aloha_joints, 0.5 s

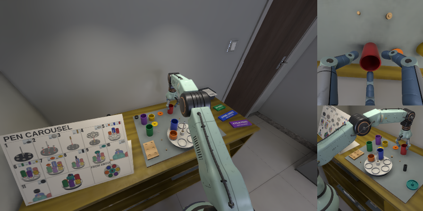R joints 15 54 42 2 75 -80, 656 -181 91, 3 -1 -100, 44 90 1, 59, tips 0 -37 146, 32 19 147, -33 19 146. Torso joints 293. Base. Camera 51 177 649, 72 -30 -62, -38 -93 0
[0.269, 0.949, 0.731, 0.034, 1.313, -1.388, 0.41, 0.000, -0.037, 0.146, 0.032, 0.019, 0.147, -0.033, 0.019, 0.146, 0.293, 0.000, 0.000, 0.000]

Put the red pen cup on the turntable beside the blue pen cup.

[0.269, 0.950, 0.732, 0.034, 1.313, -1.388, 0.33, 0.000, -0.030, 0.146, 0.027, 0.015, 0.147, -0.027, 0.016, 0.146, 0.293, 0.000, 0.000, 0.000]
